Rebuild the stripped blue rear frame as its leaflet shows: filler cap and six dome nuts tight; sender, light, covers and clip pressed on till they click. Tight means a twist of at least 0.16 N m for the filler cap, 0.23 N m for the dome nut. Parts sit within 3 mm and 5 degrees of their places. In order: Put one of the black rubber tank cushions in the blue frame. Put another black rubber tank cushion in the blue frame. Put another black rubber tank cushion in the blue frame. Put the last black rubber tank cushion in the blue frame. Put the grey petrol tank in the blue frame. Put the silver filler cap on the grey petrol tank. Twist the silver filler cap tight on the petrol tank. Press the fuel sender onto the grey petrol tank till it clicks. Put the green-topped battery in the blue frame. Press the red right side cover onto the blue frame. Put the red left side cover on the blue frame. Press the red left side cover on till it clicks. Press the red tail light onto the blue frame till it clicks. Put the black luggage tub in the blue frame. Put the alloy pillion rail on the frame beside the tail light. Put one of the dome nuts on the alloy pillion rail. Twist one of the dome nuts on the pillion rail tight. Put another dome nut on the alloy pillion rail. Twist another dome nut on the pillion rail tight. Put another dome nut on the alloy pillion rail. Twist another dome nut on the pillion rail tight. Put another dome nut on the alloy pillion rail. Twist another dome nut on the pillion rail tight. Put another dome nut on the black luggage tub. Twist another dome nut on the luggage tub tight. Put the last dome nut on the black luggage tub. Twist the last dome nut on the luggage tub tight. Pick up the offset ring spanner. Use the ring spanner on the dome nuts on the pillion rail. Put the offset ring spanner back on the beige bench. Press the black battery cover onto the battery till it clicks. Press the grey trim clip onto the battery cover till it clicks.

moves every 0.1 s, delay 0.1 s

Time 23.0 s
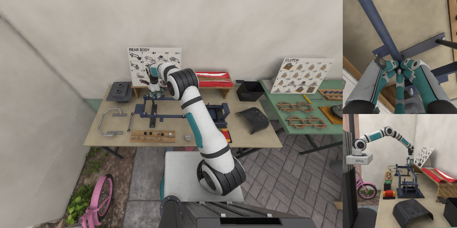C557 R470683416500600499401500484017t500481646i516495647m509513646r491512646l483494647e511576333 E500557

R501502498t499506497
Rt499506497
Rt499506497r507492495
Rt499506496l514505492
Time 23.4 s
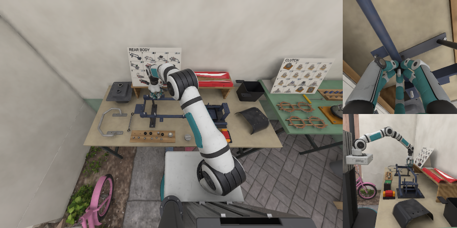C557 R470684416500600500401500484018t500481646i516495647m509513646r490512646l483494647e511577333 E500557

Rt499505497i489503494m495493495r505494496l511504494
Rt500502499i496501498m498497498r502498498l504501498
Rt500500501i501500500m500501500r500500499l499500500
Rt500499500r500501500
